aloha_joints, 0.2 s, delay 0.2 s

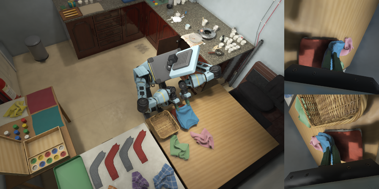R joints 138 29 -95 136 58 -89 15, 464 -63 886, 64 11 -76, -76 -3 -65, 7. L joints 150 18 -104 132 67 -90 31, 458 58 888, 66 8 -75, 75 7 66, 7. Torso joints 276. Base. Camera 1058 -762 2361, -50 27 -83, 44 90 3
[2.619, 0.317, -1.823, 2.300, 1.176, -1.574, 0.533, 0.06, 2.403, 0.511, -1.656, 2.371, 1.013, -1.545, 0.256, 0.06, 0.276, 0.000, 0.000, 0.000]

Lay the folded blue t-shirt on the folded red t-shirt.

[2.565, 0.214, -1.909, 2.381, 1.035, -1.661, 0.728, 0.06, 2.329, 0.469, -1.762, 2.477, 0.789, -1.635, 0.409, 0.05, 0.276, 0.000, 0.000, 0.000]
